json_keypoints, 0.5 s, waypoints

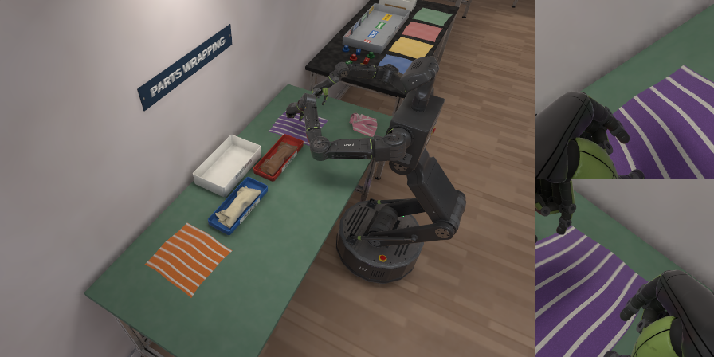R 568 -134 105, -8 25 -96, 95 30 0, 22, tips 15 20 124, 15 72 125, 6 44 74, -10 40 66, -21 39 59. L 611 44 99, -3 -22 -98, -99 11 0, 19, tips 15 -23 124, 15 -70 125, 6 -44 74, -10 -41 66, -22 -40 59. Base. Camera -159 1555 1407, 37 -58 -73, -85 -53 -1
{"right": {"points": [577.8, -164.5, 221.0, 547.6, -140.6, 105.4, 588.0, -127.9, 105.2], "thumb": [15.0, 20.5, 124.3], "index": [15.4, 72.0, 125.4], "middle": [6.3, 43.8, 74.3], "ring": [-10.0, 39.6, 65.9], "little": [-21.0, 39.3, 59.2]}, "left": {"points": [614.8, 70.2, 215.9, 592.1, 46.1, 98.9, 630.7, 41.9, 98.7], "thumb": [15.0, -23.1, 123.7], "index": [15.3, -70.1, 124.8], "middle": [5.9, -43.9, 74.2], "ring": [-9.8, -40.7, 66.0], "little": [-21.6, -39.7, 59.4]}, "base": [0.0, 0.0, 0.000]}

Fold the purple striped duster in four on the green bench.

{"right": {"points": [620.1, -127.7, 157.4, 596.9, -93.8, 42.5, 640.0, -91.3, 42.7], "thumb": [14.8, 20.3, 124.4], "index": [15.2, 72.4, 125.5], "middle": [6.3, 44.1, 74.5], "ring": [-10.1, 39.5, 66.0]}, "left": {"points": [618.0, 90.4, 155.4, 596.9, 55.5, 40.5, 640.0, 56.9, 40.3], "thumb": [15.1, -20.6, 124.2], "index": [14.6, -73.3, 125.1], "middle": [5.8, -44.1, 74.5], "ring": [-9.9, -40.8, 66.3], "little": [-21.4, -39.7, 59.6]}, "base": [0.0, 0.1, 0.000]}
